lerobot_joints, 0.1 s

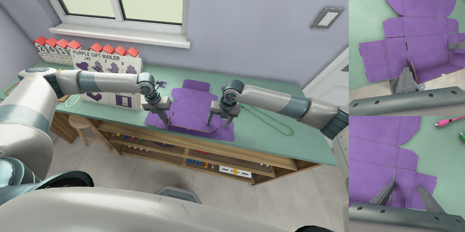R joints 69 34 -89 105 71 -84 71, 556 -140 815, 0 0 -100, 2 -100 0, 83. L joints 71 45 -92 117 77 -67 71, 503 138 844, -1 -28 -96, -1 -96 28, 0. Torso joints 734. Base. Head 11 54. Camera 124 16 1450, 57 11 -81, 20 -98 0
{"right_j1.pos": 69.5, "right_j2.pos": 33.6, "right_j3.pos": -89.2, "right_j4.pos": 104.7, "right_j5.pos": 70.7, "right_j6.pos": -84.1, "right_j7.pos": 70.8, "right_grip.pos": 65, "left_j1.pos": 71.4, "left_j2.pos": 45.0, "left_j3.pos": -91.7, "left_j4.pos": 117.1, "left_j5.pos": 76.8, "left_j6.pos": -67.5, "left_j7.pos": 71.5, "left_grip.pos": 0, "t1.pos": 734.5, "forward.pos": 0.0, "left.pos": 0.0, "turn_left.pos": 0.0, "pan.pos": 11.5, "tilt.pos": 54.4}

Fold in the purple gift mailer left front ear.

{"right_j1.pos": 69.0, "right_j2.pos": 33.4, "right_j3.pos": -89.6, "right_j4.pos": 104.2, "right_j5.pos": 70.0, "right_j6.pos": -83.5, "right_j7.pos": 70.3, "right_grip.pos": 66, "left_j1.pos": 69.1, "left_j2.pos": 42.3, "left_j3.pos": -90.8, "left_j4.pos": 117.1, "left_j5.pos": 74.3, "left_j6.pos": -64.7, "left_j7.pos": 74.5, "left_grip.pos": 0, "t1.pos": 733.8, "forward.pos": -0.1, "left.pos": -0.2, "turn_left.pos": 0.0, "pan.pos": 11.4, "tilt.pos": 54.4}
